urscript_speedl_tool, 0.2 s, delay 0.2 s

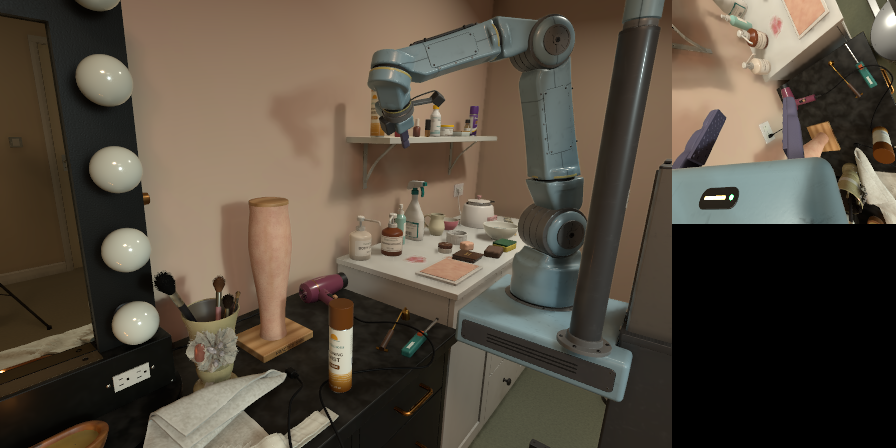R 164 22 937, 29 71 64, 44 50 -75, 72. Base. Camera 555, 0 24 97, 100 -1 0

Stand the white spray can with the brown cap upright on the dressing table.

speedl(in_tool([0.111, -0.133, 0.087, 0.46, 0.12, -0.57]), a=5)
rq_move(0)
set_base([0.000, 0.000, 0.00])
